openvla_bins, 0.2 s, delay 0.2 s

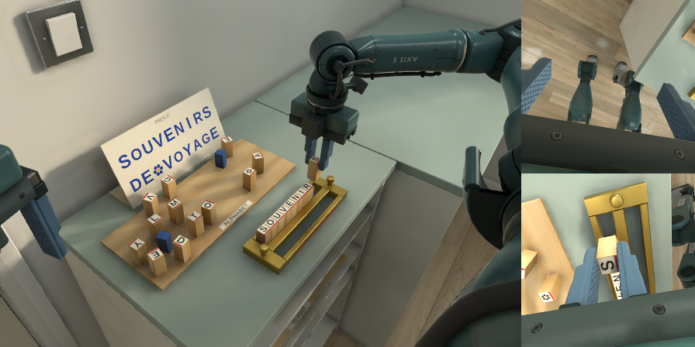R 107 -26 734, -2 76 65, 79 41 -45, 19. L -207 99 296, -3 75 66, 39 -60 70, 110. Base. Camera 558, 3 -75 -66

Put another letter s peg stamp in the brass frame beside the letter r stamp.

128 137 137 128 128 128 35 128 128 128 128 128 128 255 128 128 128
